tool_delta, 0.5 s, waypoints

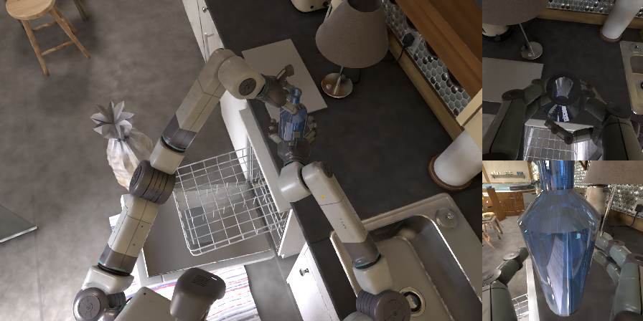R 138 944 622, 5 22 97, 100 -5 -4, 94, tips 0 -58 145, 12 53 146, -12 53 146. L 134 835 624, 64 72 26, 38 0 -93, 20, tips 0 20 145, 12 -13 146, -12 -19 146. Camera 1991, -2 89 46, 100 2 0

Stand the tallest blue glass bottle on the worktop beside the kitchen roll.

R500500499500500500483t500507500i500489500m500489500 L500501499500500500485t500474488i500520491m500522491
